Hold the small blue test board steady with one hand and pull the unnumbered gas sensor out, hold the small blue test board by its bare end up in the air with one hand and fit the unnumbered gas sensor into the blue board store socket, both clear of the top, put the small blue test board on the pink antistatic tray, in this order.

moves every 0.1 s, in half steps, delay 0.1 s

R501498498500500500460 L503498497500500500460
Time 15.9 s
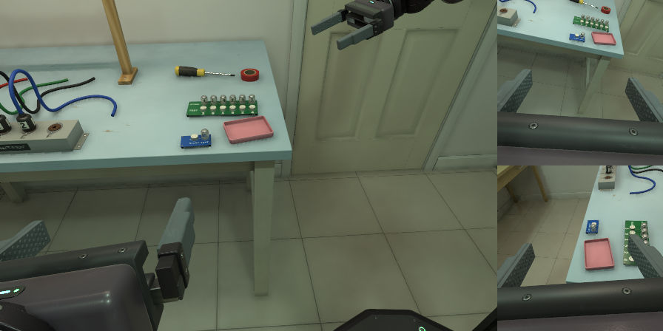C540 R541562429410533470471507595110e610466429 L473551293495540592599489510110e546521195

R488504495501500496460 L505502504500500494460
R467514490504502490460 L505506512500498484460
R442524484506504484500 L506512521501498477460
R426532481507504480460 L507514525501498472460
R418536479506504478470 L511516530499496467460
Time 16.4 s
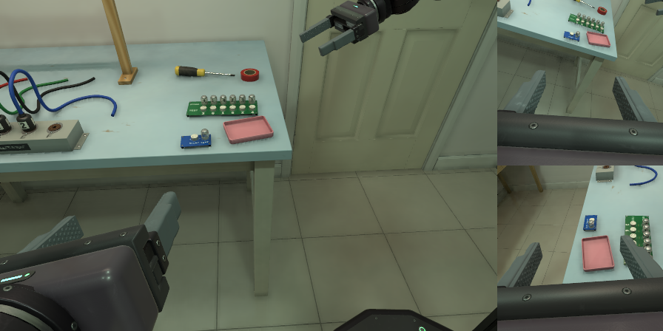C540 R531566426413541473473507596084e608465428 L474553296500540592596476511072e543522197

R413538478506504478500 L511516533499496467460
R415540479506504478500 L512516532498498469472
R416540478508504478500 L512516532498498469500
R416540478508504478500 L511518533498496469500
R418542479506504478500 L512520535498496469500
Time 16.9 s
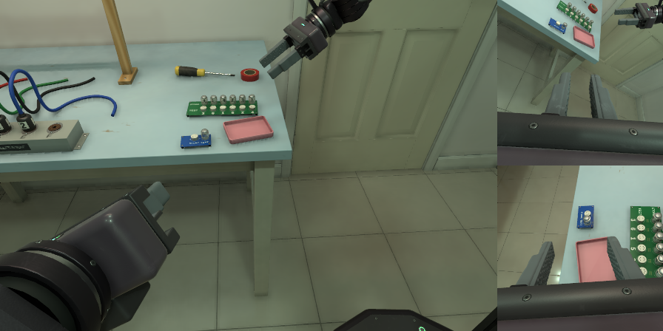C540 R504579420424561479478506597062e600473433 L476558307510540591582445515022e536526206

R418546479506504478500 L512520535496498470500
R418548479508504478500 L513522537495498469500
R422548480508504478500 L513522537493496468500
R428550482508506475500 L514524539495496466500
R437550485508506475500 L515526537495496466500
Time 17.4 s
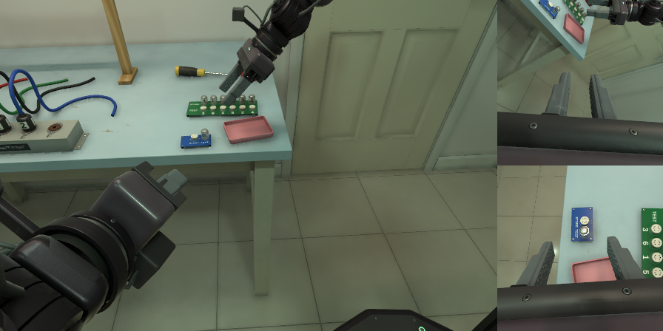C540 R481593415438577486483504599062e590502438 L479565318520539590561423520022e531530216

R447550485507504477500 L514526536493498468500
R462546486508504478500 L512522532492498469500
R475540489509504481500e440560472 L510518528492498472500
R488530492506504484500 L511516520493498478500
R495522496505502488500 L511512515496498483500
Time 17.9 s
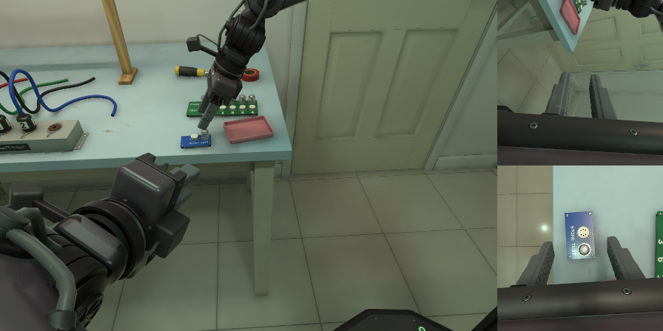C540 R471605412453588493488501599062e575524432 L482571327529539588537411527022e527531227

R503516497504502493500 L511508509496498489500
L506502502
R501498498
hold
hold
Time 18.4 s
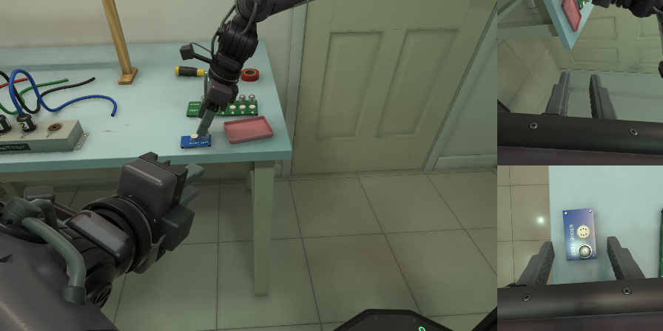C540 R470607412456590495489500599062e573525431 L482572328530539587532410529022e526531229

hold
hold
R505496497 L505498497
R505494497
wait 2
R501500498
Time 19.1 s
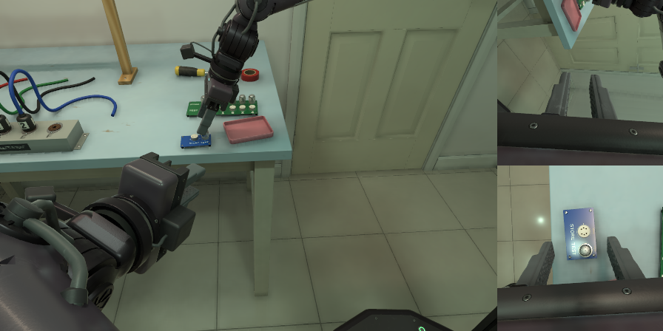C540 R471607412456590495489500599062e573525431 L483572328530539587532410529022e526531228

R501510498
R503522497
R504530498500500497500
R501532498
R501528498
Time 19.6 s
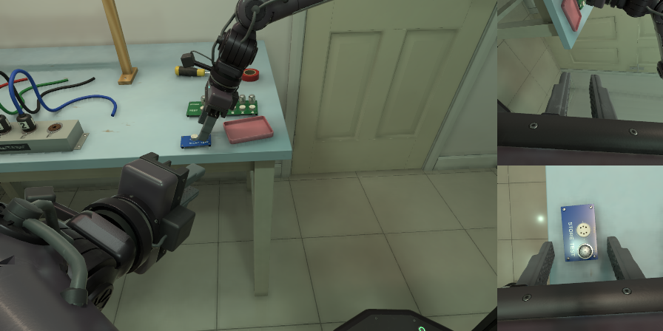C540 R471612412457590495489500599062e572527430 L483572328530539587532410529022e526531228

R504524498
R503516497
R503512497
hold
hold
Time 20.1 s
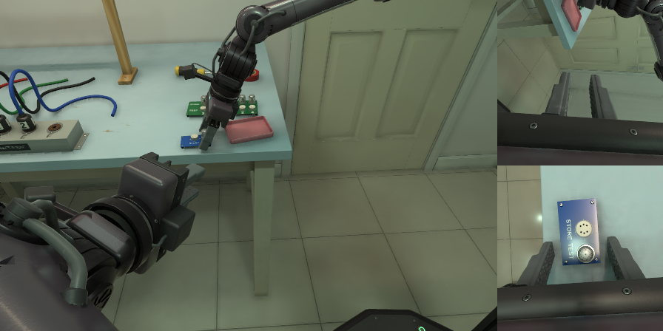C540 R471618412457590495489500599062e571530428 L483572328530539587532410529022e526531228

R501496498502500501460
R501496498500500500460
R503498500500500500460
hold
R503498497500500500460
R501498498500500500490
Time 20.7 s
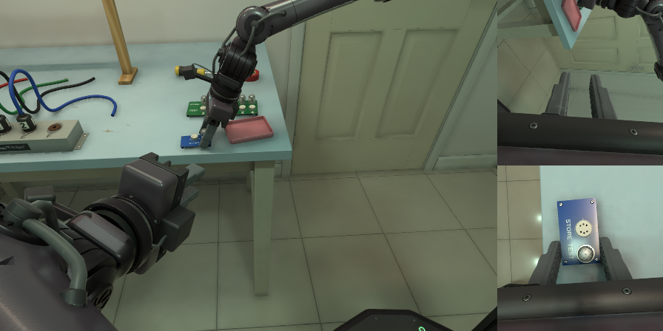C540 R471618412457590495489500599044e571530428 L483572328530539587532410529022e526531228

R501498498500500500490
R501498498500500500490
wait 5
R505474491500498500500 L504500501500500497500
R509450484499494502500 L505502504500500494500
R511444478497484503500 L505502504498500496500
R513450466493472505500 L506502502498500496500
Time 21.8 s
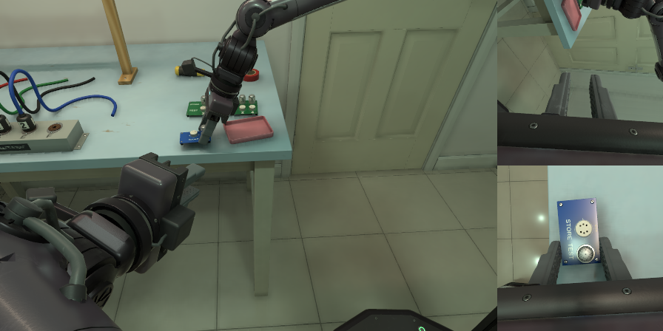C540 R471613411457590494487501599044e572528430 L483573329531538587530409529022e526531229

R517454456490468505500 L504502501500500494500
R519456448489468506500 L504502501500500494500
R521458439489466509500 L505502504498500496500
R522460432489466509500 L505502504498500496500
R525462426489468509500 L506502502497500495500
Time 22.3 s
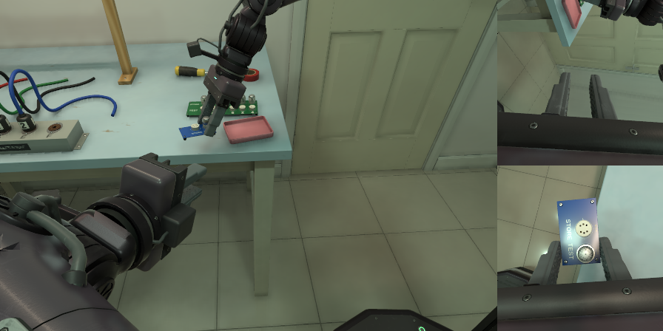C540 R476600396456585472455507589044e577520434 L483574330533538587526408530022e525531232

R527464423489468509500 L504504501497498495500
R530468417491466511500 L503504503498498496500
R528470416491466511500 L505502504500500494500
R527472414491468511500 L506502502500500494500
R527472414491468513500 L504502501498500496500
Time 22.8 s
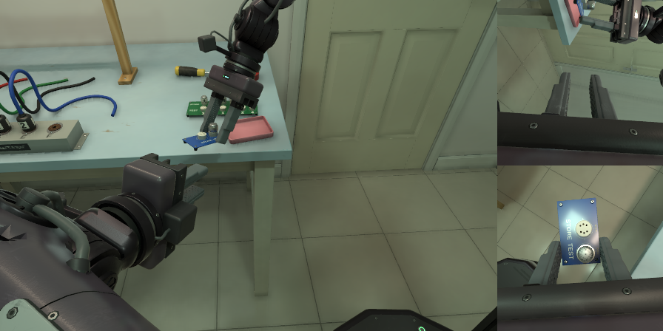C540 R483591375461578451429509570044e579519434 L484575331535537586521408532022e524531235

R528476416493468515500 L504504501498500496500
R527478420493470515500 L505502504498500496500
R521480430492474512500 L506502502498500496500
R517484443494478510500 L504500501498500496500
R515488455496480510500 L503500500498500496500
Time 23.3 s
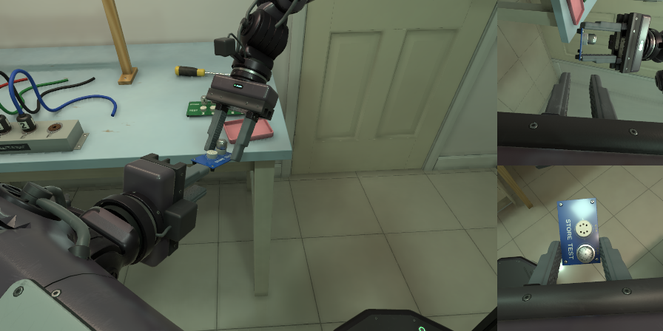C540 R489586355467570437413503549044e577521433 L484576332536538585517407534022e523530237

R512492465498486509500 L504500498e495490503
R506494481497492503500
L504498498
R503498500
hold
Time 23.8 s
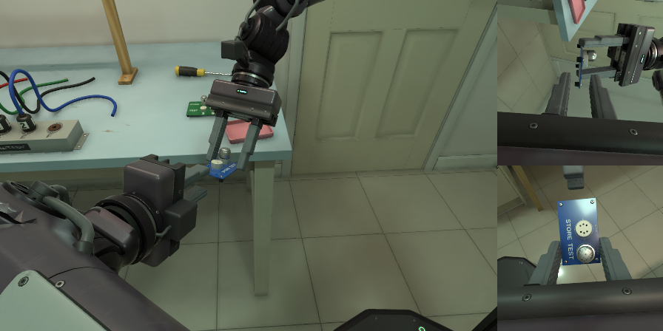C540 R491584348471567431408500539044e576523432 L484577333537538585515407534022e523529237

hold
hold
R503500497
L504498495
hold
hold
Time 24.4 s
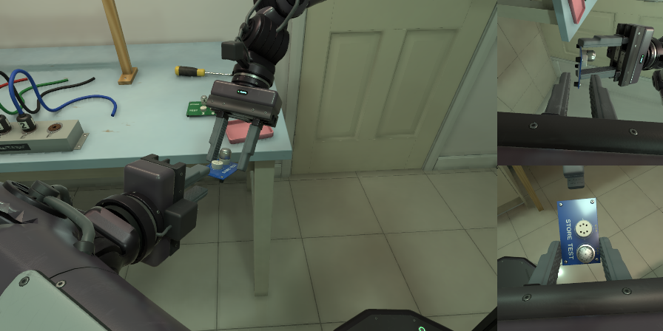C540 R491584348471567431408500539044e576524432 L484577332537538585515407534022e523530237

hold
L511504512500498497500
L516512527
L518514531
L515512529
L514510523
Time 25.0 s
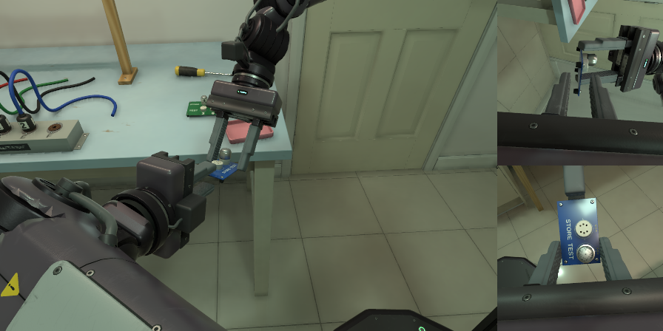C540 R491584348471567431408500539044e576524432 L486579337536537585514407535022e524532239

L511506515
R503498497 L509502508
hold
hold
L503498497500500500478
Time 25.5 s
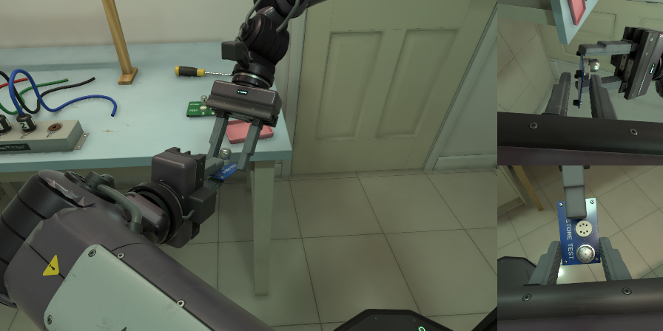C540 R491584348471567431408500539044e576524432 L488581342536537585514407535022e524534241

hold
hold
hold
hold
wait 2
R501498498500500503500
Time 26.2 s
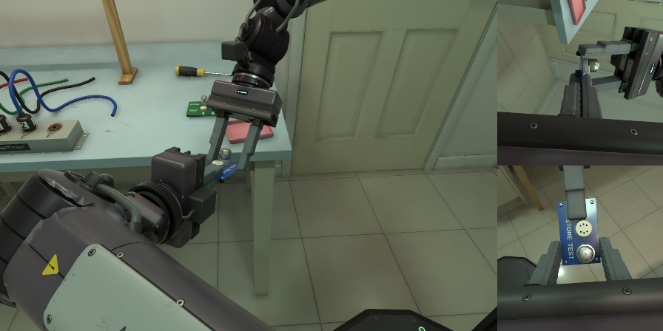C540 R491584348471567431408500539044e576524432 L488581342536537585514407535000e524533241

hold
hold
R503498497502500501510
R503498497502500501509
hold
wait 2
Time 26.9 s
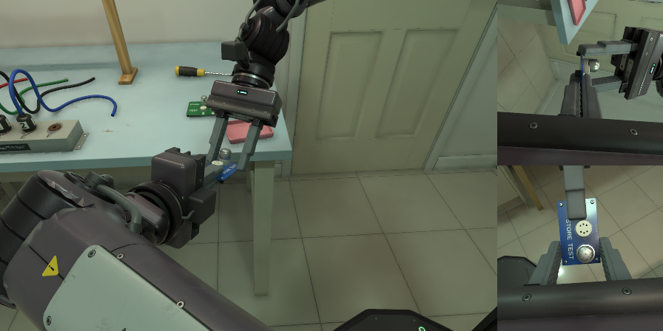C540 R491584348471567432408500539049e576524432 L488581341536537585514407534000e524533241

hold
R503492503500502500500
R505482507
R503480508500508494500
R502486504501518487500
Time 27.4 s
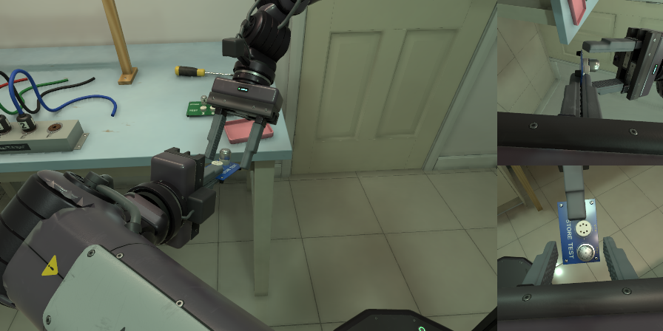C540 R491583349470567432408500540053e577522433 L488581342536537585514407535000e524533241

R502492501501526480500
R502494501500528479500
R500494503501528480500
R500496503501528480500
R502496501500530482500
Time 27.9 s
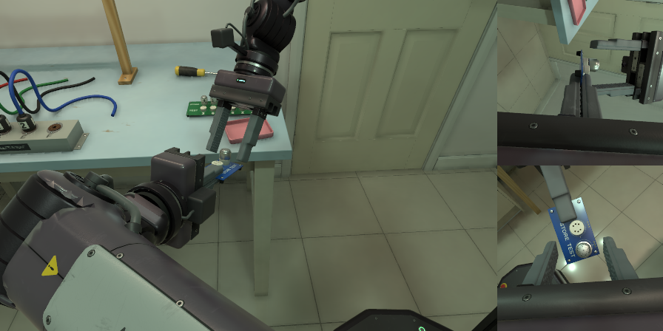C540 R491581350467573440421514560053e576522433 L488581341536537585514407535000e524533241

R502496501502530483500
R502498501502530483500
R502498501500530484500
R502500501500530484500
R500500500500530484500
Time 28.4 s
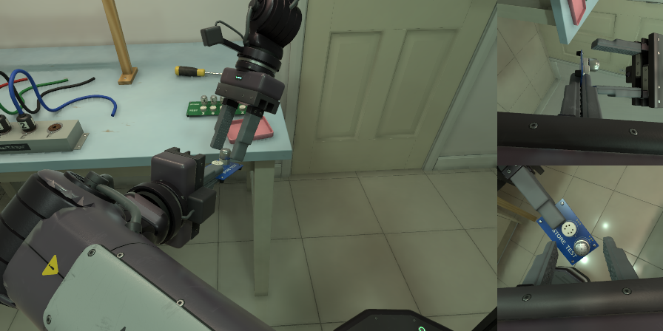C540 R491580351464579450445526579053e574523432 L488581342536537585514407535000e524533241

R500500500500532484500
R500500500499532486500
R501500498499532486500
R501500498501532487500
R501500498499528489479
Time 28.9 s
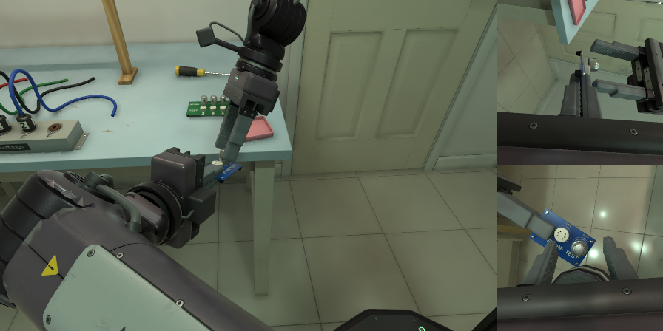C540 R490581352462584461479533592053e569526429 L488581342536537585514407535000e524533241

R501502498499526492500
R501500498500522494500
R503500497500518494500
R503500497498512496500
hold
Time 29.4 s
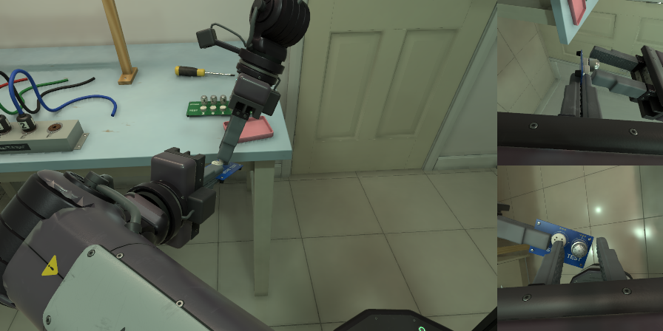C540 R490581352461586468500534594032e567528428 L488581342536537585514407535000e524533241

R503498500
R503498500503500500468
hold
R501500498500500500500
hold
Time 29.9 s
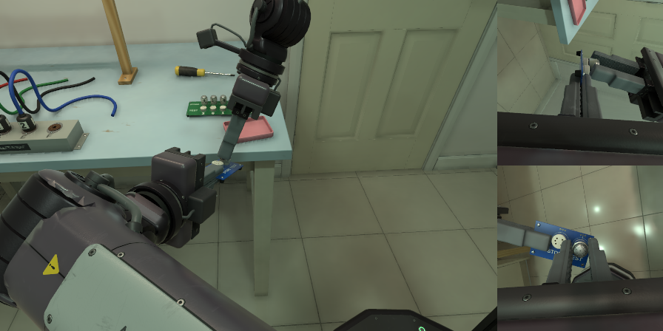C540 R490581352461587470502534594017e567528427 L488581342536537585514407535000e524533241

hold
hold
R503494500
R504492501 L503496497
R503488503
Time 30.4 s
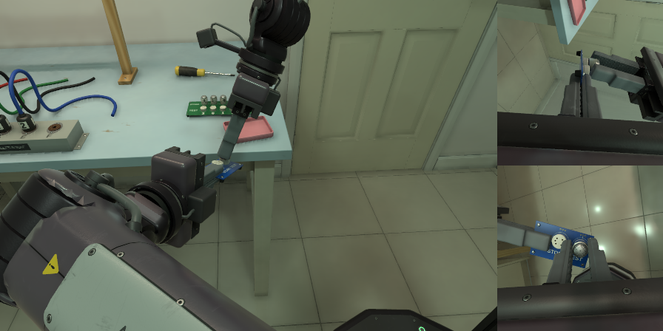C540 R490581352461587469502534594017e567528428 L488581342537537585514407534000e524533241

R505486504
R505484504
R503484503
R503484503
R503484503
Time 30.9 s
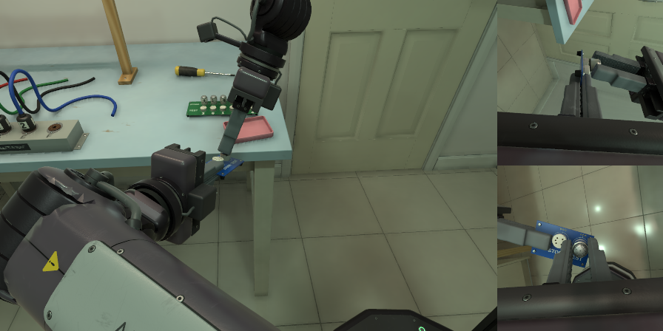C540 R490579353461587469503535594017e567527428 L488580342537535586514406533000e524533241

hold
hold
hold
R503496497502490504500
R503496497503480508500
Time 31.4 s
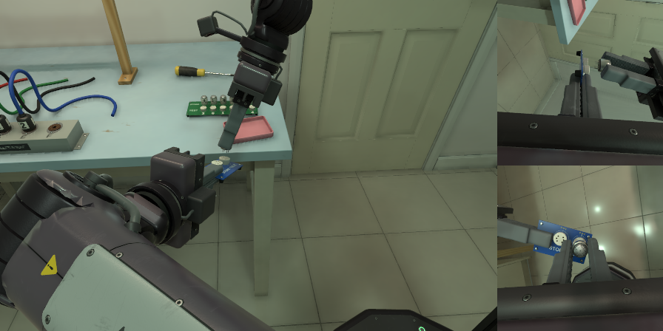C540 R491577353461587468499534594017e567526429 L488581342536537585514407535000e524533241

R503496500505472510500 L504498498
R503496497504468511500
R501496496505466512500
R501496496505466512500
R501494493504464514500
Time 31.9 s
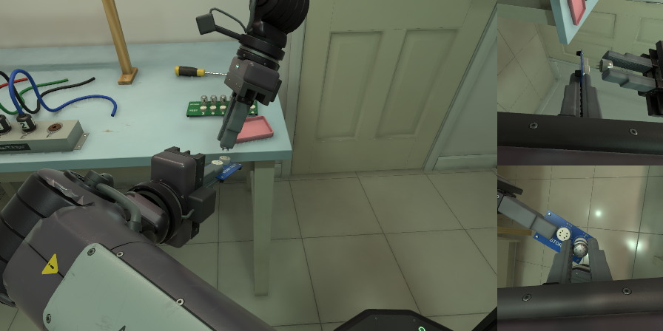C540 R490577353462584462471529591017e570524430 L488581342536537585514407535000e524533241

R501494490504464514500
R501496490505466512500
R499496489505466512500
R499496489505466512500
R499494489505466512500
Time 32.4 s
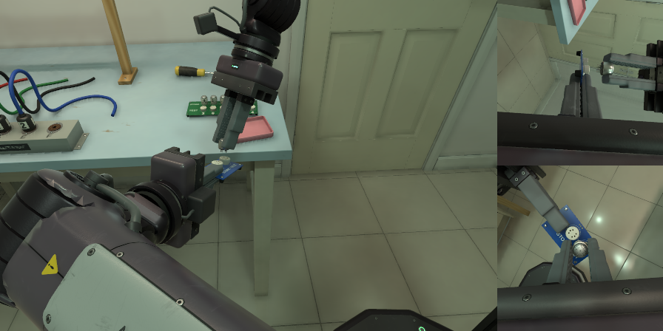C540 R490576351467582453439519577017e570524431 L488581342536537585514407535000e524533241

R499494489504466514500
R501496487504464514500
R501498487505464512500
R499498489505466512500
R498498490507466514500
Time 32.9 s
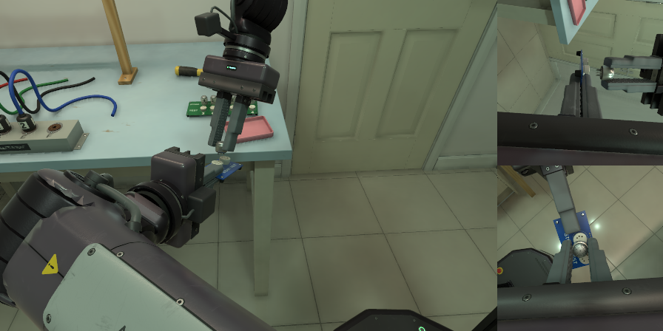C540 R489575348474580446415507553017e567524429 L488581342536537585514407535000e524533241

R499498489507466514500
R502500491505466512500
R502500491505466512500
R502500494504470511500
R503500497503474508500
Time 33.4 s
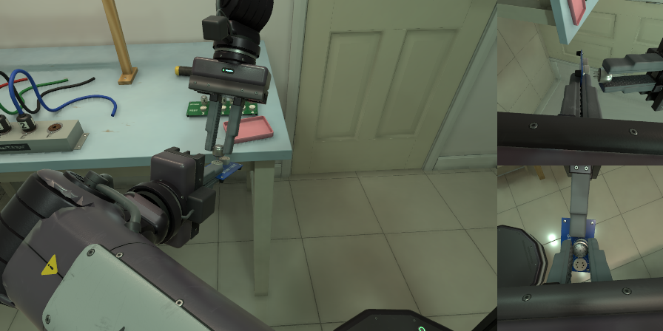C540 R489575346482580443403494523017e563525427 L488581342536537585514407535000e524533241

R501498498503478508500
R503498497503482505500
hold
R504500498502498501500
hold
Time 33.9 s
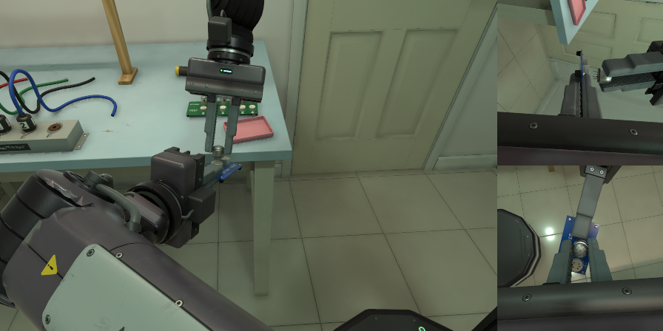C540 R489576346487581442401488507017e560525426 L488581342536537585514407535000e524533241

hold
R500500500
R499502502502500501500
R500504500
R501504498
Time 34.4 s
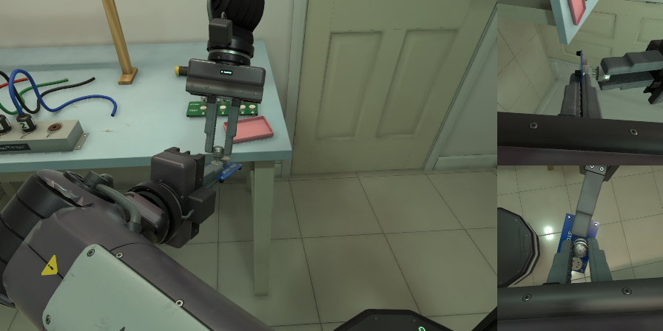C540 R488576346486581443401488507017e560525426 L488581342536537585514407535000e524533241

R503504497 L504496498
R501504496
R501506496 L503492500
R501508496 L504490501
R503508497
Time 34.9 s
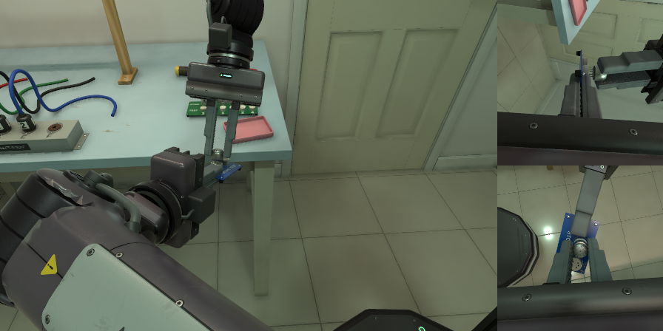C540 R488577346486581443401488507017e560525426 L488581342536538585514408536000e524533241

hold
hold
R501508496 L504488501
R502512494 L504486501
R502514494 L506484502
R502514494
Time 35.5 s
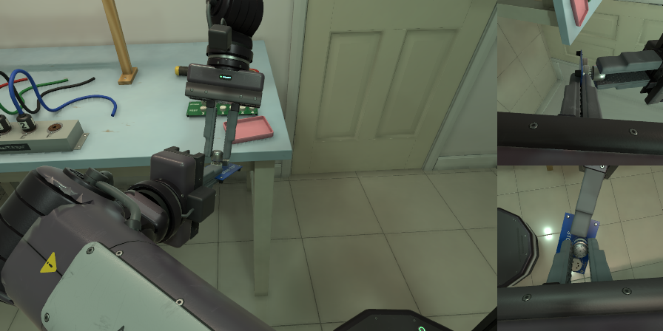C540 R488578346486580442401488507017e560526426 L488581341536539585514408537000e524533241

R502516494 L508482507
R502518494 L508480507
hold
hold
hold
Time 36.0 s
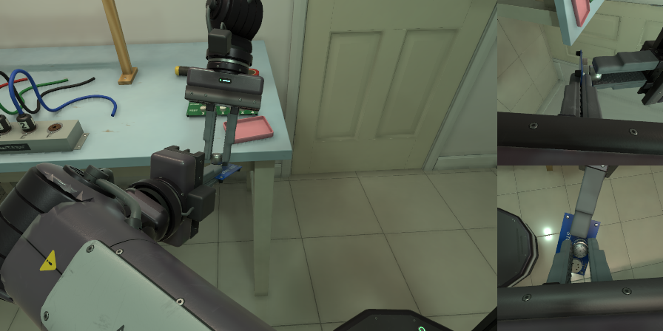C540 R488579345486580442401487507017e560526425 L488581341535540584514408538000e524533240

R503508497 L506486502
R503504497 L506490500
R503500500 L504494498
R503496500 L504496498
R503496500
hold
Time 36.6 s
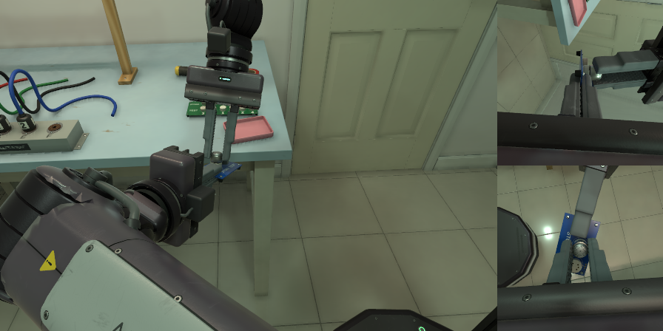C540 R488578346486581443401488507017e560526425 L488581342536538585514407535000e524533241

hold
R503500497500500500538
hold
R503498500
hold
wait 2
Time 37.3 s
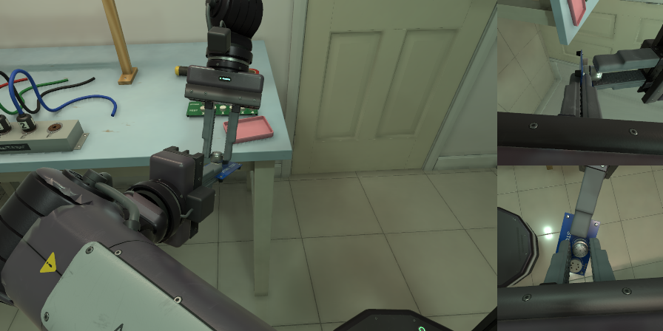C540 R488578346486581443401488507028e560526425 L488581342536537585514407535000e524533241

hold
hold
R503498497497504500500
R503496500491512498500
R506496505485520495500
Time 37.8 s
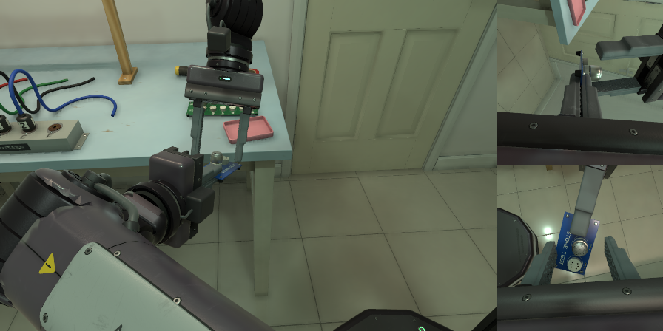C540 R488578346485580442401488510055e561526426 L488581342536537585514407535000e524533241

R511500509481524494500
R513504509480524493500
R512510510480526493500
R510514506481522494500
R507518501485516495500
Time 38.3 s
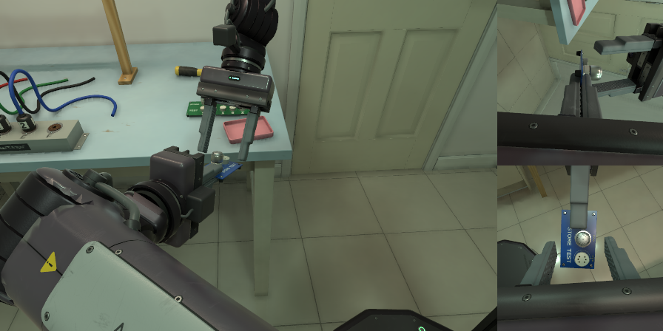C540 R490579348476571434405497531055e572524431 L488581342536537585514407535000e524533241

R503518497491508498500
R501516496
R502510494
hold
hold
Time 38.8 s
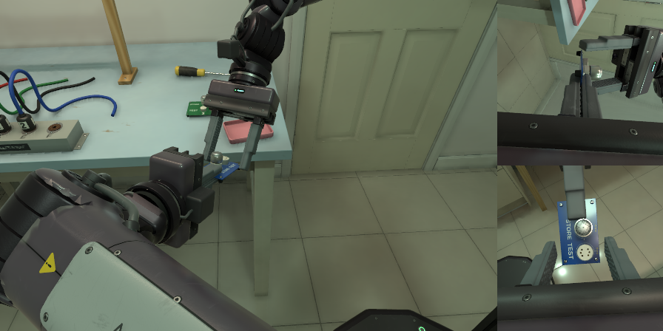C540 R490584348473567430408502538055e575525432 L488581342536537585514407535000e524533241

R503498500500502500460
R501500498500502500460
R501500498500500500460
hold
R501498498502500501460
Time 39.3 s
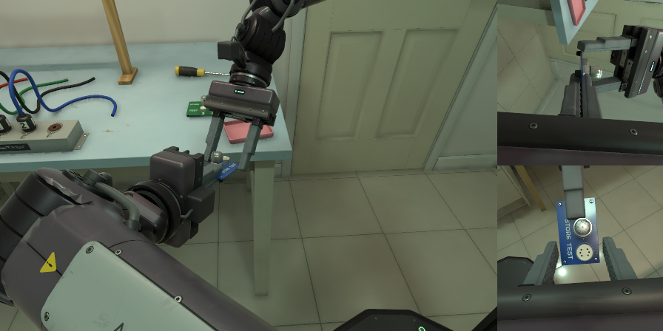C540 R490584348473566430408503539044e575525432 L488581342536537585514407535000e524533241

R501496498502500501490
R503496500500500500490
R501498498500500500490
R501498498
hold
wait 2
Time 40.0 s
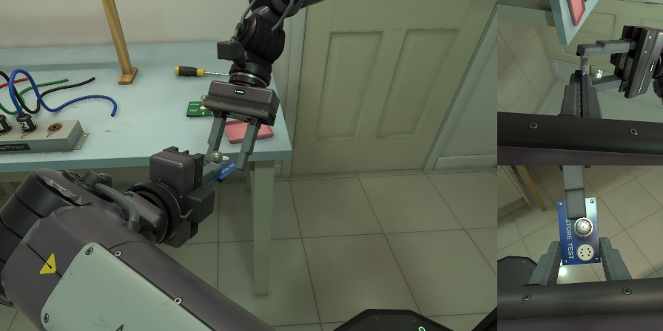C540 R490584348473567431408502538044e575525432 L488581342536537586514407534000e524533241

hold
L505500497500500500510
L505500497500500500509
hold
L503498497
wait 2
